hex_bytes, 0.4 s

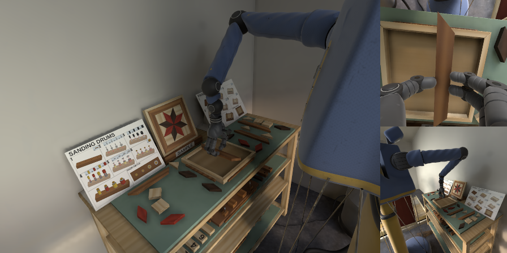R 80 679 996, 0 100 -1, -68 -1 -73, 25, tips 0 -26 159, 15 22 160, -15 22 160. Camera 773, -5 46 89, 99 10 0

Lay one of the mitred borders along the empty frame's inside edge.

79E2FC8177F9846859EDC800800800800800800800800800
